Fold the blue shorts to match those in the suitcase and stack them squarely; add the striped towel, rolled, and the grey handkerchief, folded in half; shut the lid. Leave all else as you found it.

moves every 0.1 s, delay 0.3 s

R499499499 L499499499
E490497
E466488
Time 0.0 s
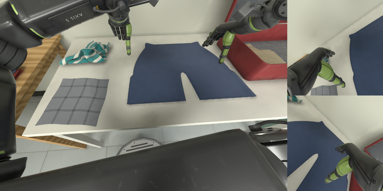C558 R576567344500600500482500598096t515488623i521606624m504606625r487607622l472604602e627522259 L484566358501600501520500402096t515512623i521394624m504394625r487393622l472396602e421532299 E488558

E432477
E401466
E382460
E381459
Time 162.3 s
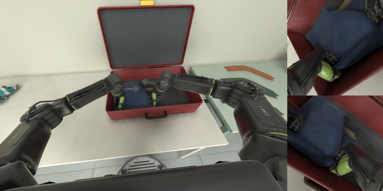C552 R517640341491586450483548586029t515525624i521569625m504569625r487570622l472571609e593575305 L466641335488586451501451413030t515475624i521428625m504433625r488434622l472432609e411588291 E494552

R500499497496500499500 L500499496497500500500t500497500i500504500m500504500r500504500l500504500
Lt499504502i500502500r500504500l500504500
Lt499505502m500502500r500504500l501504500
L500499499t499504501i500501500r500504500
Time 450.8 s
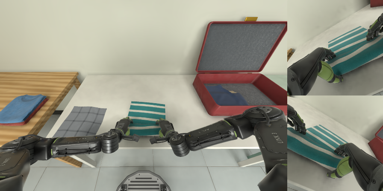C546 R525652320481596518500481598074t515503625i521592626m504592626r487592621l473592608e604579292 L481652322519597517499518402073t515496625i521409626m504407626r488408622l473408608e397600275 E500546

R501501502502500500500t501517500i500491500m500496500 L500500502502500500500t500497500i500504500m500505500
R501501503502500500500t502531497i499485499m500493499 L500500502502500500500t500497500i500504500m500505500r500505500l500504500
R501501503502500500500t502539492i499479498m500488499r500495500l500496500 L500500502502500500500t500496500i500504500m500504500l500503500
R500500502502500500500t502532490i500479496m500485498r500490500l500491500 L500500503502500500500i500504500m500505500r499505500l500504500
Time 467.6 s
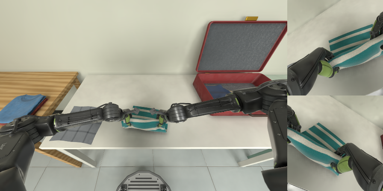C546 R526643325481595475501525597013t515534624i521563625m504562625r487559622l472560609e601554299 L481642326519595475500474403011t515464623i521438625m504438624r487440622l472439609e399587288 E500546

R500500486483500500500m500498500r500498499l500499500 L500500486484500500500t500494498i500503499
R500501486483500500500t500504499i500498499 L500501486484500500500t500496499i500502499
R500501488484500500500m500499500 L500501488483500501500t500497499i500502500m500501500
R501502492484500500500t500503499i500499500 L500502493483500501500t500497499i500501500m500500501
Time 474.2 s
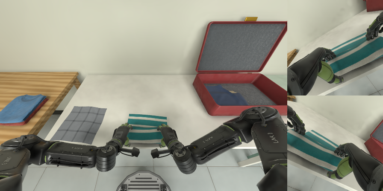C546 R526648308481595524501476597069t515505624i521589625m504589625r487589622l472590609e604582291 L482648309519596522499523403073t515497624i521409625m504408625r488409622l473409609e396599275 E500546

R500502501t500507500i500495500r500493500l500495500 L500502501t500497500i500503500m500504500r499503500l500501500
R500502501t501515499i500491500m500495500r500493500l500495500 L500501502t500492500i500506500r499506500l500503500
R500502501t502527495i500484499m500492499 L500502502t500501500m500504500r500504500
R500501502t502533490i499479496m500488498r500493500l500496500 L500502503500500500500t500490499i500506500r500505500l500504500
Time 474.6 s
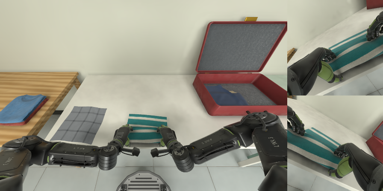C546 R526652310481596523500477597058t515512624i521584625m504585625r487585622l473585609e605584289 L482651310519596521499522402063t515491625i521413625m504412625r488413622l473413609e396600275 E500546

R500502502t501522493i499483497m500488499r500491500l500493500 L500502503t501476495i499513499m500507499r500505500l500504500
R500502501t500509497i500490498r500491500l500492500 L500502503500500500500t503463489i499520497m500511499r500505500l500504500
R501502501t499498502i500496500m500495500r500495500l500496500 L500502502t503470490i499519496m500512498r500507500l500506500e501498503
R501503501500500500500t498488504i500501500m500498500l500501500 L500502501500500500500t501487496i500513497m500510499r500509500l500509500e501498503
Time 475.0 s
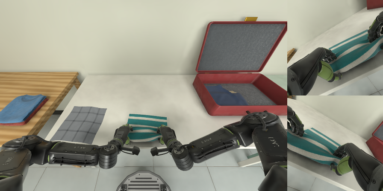C546 R526652311481595523500477597022t517537620i521570624m504578624r487579622l473579609e605584290 L482651312519596522499522403052t515485625i521419625m504417625r488418621l473417609e397600276 E500546

R501503501t497482505i500505501m500500501r500499500 L500502501500500500500t500500501i500510498r500509500l500509500
R501502501i500504501m500498501r500498500l500499500 L500502501501500500500t500503502i500508499m500505500
R501502502500500500500t498491502l500499500 L500502501t500505503i500504500m500502501r500504500l500502500
R500502502t500504500i500500501m500501501r500495500l500496500 L500502501500500500500t500512504i500499501m500502501
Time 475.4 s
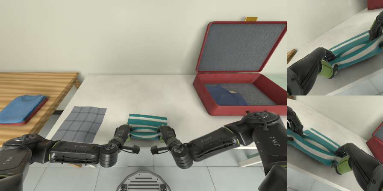C546 R526652312481595524500476597021t517533622i521567624m504572624r488572622l472574609e605584290 L482651314519595524499524403014t516458619i521430625m504427624r488427621l473426609e397599277 E500546

R500501502500500500500t501519496i500493499m500499500l500496500 L500501502500500500500t500504502m500499501r499505500l500503500
R500500503501500500500t503532489i500486496m500495498 L500501502501500500500t501494499i500502500m500501500r499505500
Rt504534486i500482495m500492498r500496500l500497500 L500501502t501484495i500507498m500502499
R501501502i500485495m500492498r500496500l500497500 L500501502t502479492i500510497m500504499r500504500l500502500
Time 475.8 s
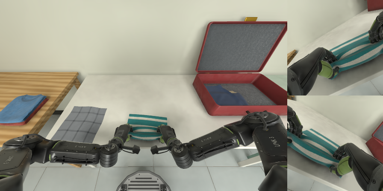C546 R526651313481595524500475597029t515525624i521570625m504569624r488569622l472571609e605583290 L482651315519595525499526403021t515469623i521434625m504431624r488430621l473430609e397599277 E500546

R501500502i499484495 L499500502500499500500t503473487i499515495m500507498
R500499502t502523489i499483495m500492498r500496500l500497500 L499499502t503475488
R500498502 L500499502501500500500t503476488i499515495m501506498r500503500l500501500
R500498502t502524488i499482494m501492498r500496499l500497500 L500499502m501506498l500502500
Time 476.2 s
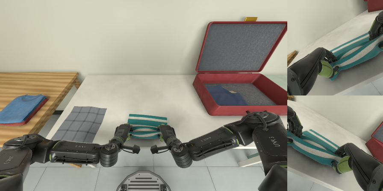C546 R526651314481595526500474597010t517541621i521565624m504567624r488566622l472567609e605583290 L482651316519594527499528404010t516460621i521437624m504433624r487434622l472433609e397599277 E500546

Rt502525488m501491498r500496499 Lt503476488i500517495m500507499r500503500l500502500
Ri499481494 Ll500502500
R501500500m500491497r500496500l500499500 Lr500503500
Rt502524488l500498500 Lt503477489i499516495r500503500l500502500
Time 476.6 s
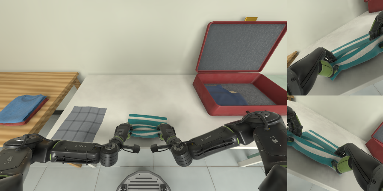C546 R526650315481595525500474597009t517541621i521565625m504565624r487564622l472564609e605583290 L482650316519594528499529404007t516458621i520437624m504436623r487436622l472435609e397599277 E500546

Rt502522490i500482494m500492497r500496499 Lt502480491i499514495r500503499
Rt501520492i500484495m501493498 Lt502483493i500512496m500504499r500503499l500502500
R501500500499501500500t501518493i500485495 L499499500498500500500t501486495i500510497r500503499
R501495500494501500500l501499500 L499495500492500500500t501487495
R501490500488501500500r500496499e504480506 L498490500486500500500t501485494i500511497r500503500
R501489500486500500500l500499500 L498488500484500500500
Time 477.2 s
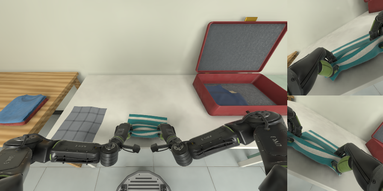C546 R526650315481595525500474597009t517540622i521564626m504564625r487562622l472561609e605582290 L482650316519594528499529404007t516459622i521437625m504437624r487438622l472439609e397599277 E500546

R501489500486500500500 L499489499484500500500
R500491500485500500500 L499491499484500500500r500502499l500501500
R500492499484500500500m500494498 L499492499484500500500t501485494e500484512
R500493500485500500500t501519492i499486496 L499493499485500500500t501486494i499509497e501484512
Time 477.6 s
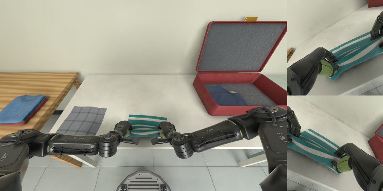C546 R526647314481598509501491600009t517539623i521564625m505564625r487560622l472560609e607574291 L481646316519598509499509400007t516460623i521438625m504438624r487440622l472439609e396593281 E500546

R500493501485500500500t501518492 L500493499484500500500t501486495
R500494501484500500500 L500494500483500500500t501487495i499508498
R501496501483500500500t501517493i500487496l500499500 L500496500483500501500
R501498501483500500500i500488496e494486506 L500498501484500501500t501487495
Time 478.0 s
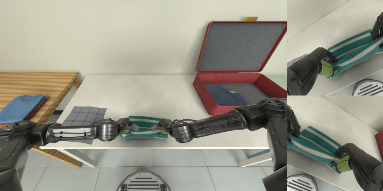C546 R526644314481597487502514599009t517539623i521563625m504563625r487560622l472560609e608566293 L481643315519597486499486401007t516461623i521439625m504438624r487441622l472440609e396587285 E500546

R500499503484500500500t500516494i499489497r501498500 L500499503484500500500t501488496m500501500
R500500506484500500500t500515495i499490497m500496499 L500500507484500500500t501489496i500507498r500501500
R501501510484500500500t500514495 L500501510485500500500i500506498
R501502513484500500500t500514495i500491497r500498500 L500502513485500500500t501490497l500501500
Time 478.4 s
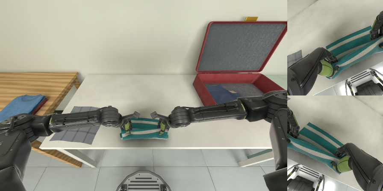C546 R526643314481592466502535594009t517538623i522562625m504562625r487559622l472559609e607562294 L481642314519592465500464407007t515461623i521439625m504439624r487441621l472440609e398584288 E500546

R501502514485500500500t500512496i500492498m500497499l500499500 L501502515485500500500t501491497i499505499
R502503514485500501500t500511496i499493498 L501503516485500500500t501491497r501501500
R502504514486500501500t500510497 L501503515486501500500t501492497i500504499
R501505513488500500500t500509497i499494498m500498499 L501504514488500500500t501493498i500504499r500502500
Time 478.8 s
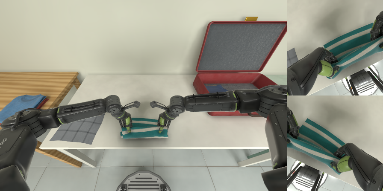C546 R527643318481579442502559581010t516537624i521562625m504562625r488558622l472559609e601561298 L482643318519579442500441419008t515462624i521440625m504438624r487441622l472441609e404583294 E500546

R501505512490500500500t500508498m500498500e483506509 L501505514491500500500t500494498m500500501
R501506512492500500500i500495499e482507509 L500506513492500500500t500494498i500503499r500501500
R501507512493500500500 L500507513493500500500t500495498
R501508511493500500500t500508498r500498499 L500507513493500501500t500496499
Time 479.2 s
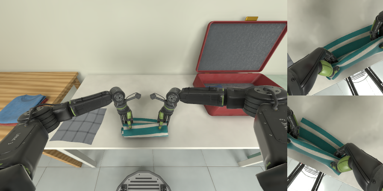C546 R527645324480566428501574567011t516536624i521562625m504562625r487558622l472558609e595564302 L482644324519565427499426433008t515463624i521439625m504439624r487442622l472441609e412585298 E500546

R501508510493500500500t499506498i500496499 L501507511493500501500i500502500
Rt499505499m500499500l500499500 L501504506496500500500t500496499
R500500501499500500500t499504499 Lt500497499
Ri500497499 L499499499r500501500l500501500
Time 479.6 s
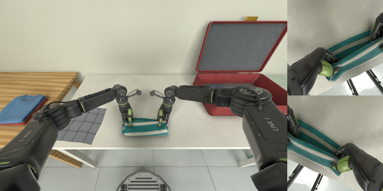C546 R528647328480558421501581559011t516535625i521562626m504562625r487557622l472558609e590568304 L482647330519558421499419441009t515463624i521439625m504438625r488443622l472441609e418586301 E500546

Rt499504499
Lt500498500
R500499499502500500500 L500499500502500500500i499502500m500499500
R500498500508499499500t499502499i500498500r500501500l500502500 L500498500508500501500t500499500i499501500r500499500l500498500
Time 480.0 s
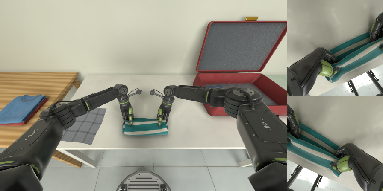C546 R528648330479555419501583556012t516534625i521562626m504562626r487557622l472557609e587570304 L482648331519555418499417444010t515464624i522439626m504438625r488443622l472442609e422586302 E500546

R500496501514499499500t499497500i500501500m500502500r500506500l500507500 L500496501514500501500t500504499i500498499m500498500r500494500l500493500
R499496502517500500500t499496499i500502499r500508500l500507500 L499496502517500500500t500506499i500497499r500492500l500493500e483493496
R499497503516500500500t499493499i500505499m500505499r500509500l501508500 L499497503516500500500t500509499i500495499m500496500r500491500l500492500
R499497504512500500500t499494499i500505499l501507500 L500497503512500500500t499507500l500494500
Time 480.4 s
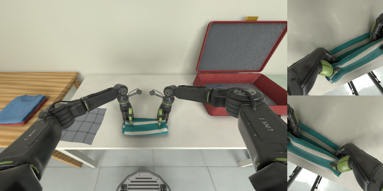C546 R528649330481561423501578562014t516533625i521562626m504562626r487558622l472559609e590567303 L482648332518561423500422438012t515465625i521438626m504437625r487442622l472441609e418585300 E500546

R499498504510500500500t499493499i500506500m500505500r500505500l500507500 L501498503509500500500t500506500i500495500m500495500r500495500l500494500
R500498504509500500500t500497500i500503500 L501499504509500500500
R500498504508500500500t500496500i500504500m500505500r500505500l500505500 L500499504509500500500t500504500i500495500m500495500r500495500l500495500
R500498504508500500500e503493499 L499498504509500500500
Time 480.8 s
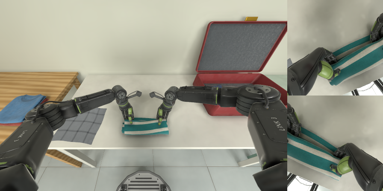C546 R527648333481576438501563577027t515526624i521568625m504567625r487568622l473569609e594564302 L482648334518576438500437423025t515474624i521433625m504433625r487432622l472431609e413583299 E500546

R500497503509500500500t500496500i500504500m500504500r500505500l500505500 L500497503509500499500t500505500i500496500m500495500r500495499l500495500
R500493503511500500500m500503500r500503500l500503500 L500493503510500499500
R500490502512500500500t500497500i500503500m500503500r500503500l500503500 L500489502512500500500t500504500i500497500m500497500r500497500l500497500
R500487500512500500500l500502500 L500487500512500500500
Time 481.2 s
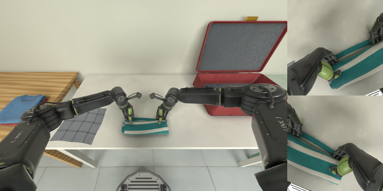C546 R527648335481583447501554584035t515522624i521572625m504572625r487573622l472574609e595562302 L482648337518583447500446416034t515478624i521428625m504428625r487427622l472426609e411583298 E500546

R500486498512500500500t500497500i500503500m500503500r500503500l500503500 L500486498511500500500t500503500i500497500m501498500r500498500l501497500
R500486496511500500500r500502500 L500485497511500500500r500498500
R500485496511500500500t501497500i500503500m500503500r500503500l500503500 L500485496511500500500t500503500i500497500m500497500r500497500l500497500
R500485495511500500500 L500486495511500500500
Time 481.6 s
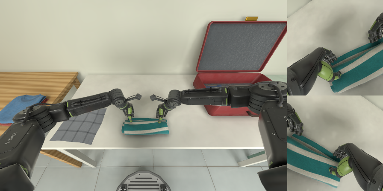C546 R527644337481591464501537593043t515518624i521576625m504576625r487577622l472578609e600558299 L482644338518591463499463407043t515482624i521424625m504424625r487423622l472422610e406582296 E500546

R500486494510500500500t500498500i500502500m500502500r500502500l500502500 L500487494510500500500t500502500i500498500m500498500r500498500l500498500e492495496
R500487492509500500500 L500488492509500500500
R500489493508500500500 L500489493508500500500m500499500
L500494495
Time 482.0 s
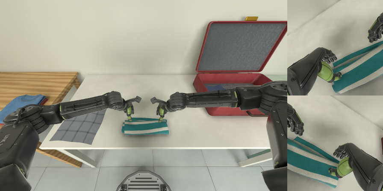C546 R527638336481596480501521598049t515515624i521579625m504579625r487580622l472582609e604556297 L482638338518596479500479402049t515485624i521421625m504421625r487421622l472418610e402580294 E500546

R499498498
hold
hold
R499500493503500500500e500500500 L499499491503500499500t500501500i500499500m500499500r500499500l500499500
